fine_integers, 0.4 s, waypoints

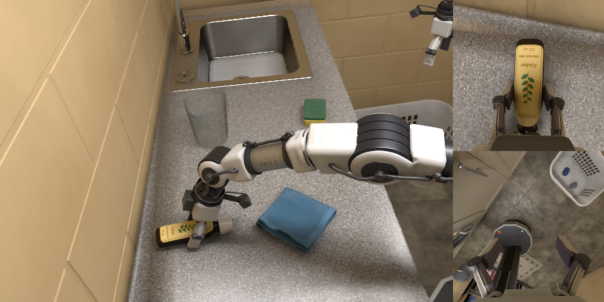R 563 -252 97, 0 0 -100, 0 -100 0, 96. L 722 629 21, 25 32 -91, 79 -61 0, 51. Camera 215 907 803, 56 -46 -69, -71 -69 -11
56271,-25225,9742,-31415,33,36,9600,72249,62921,2095,-26057,-12867,-5548,5116

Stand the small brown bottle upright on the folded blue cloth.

56310,-25183,9798,-31420,25,17,9600,71543,62217,6095,-26054,-12869,-5448,3578
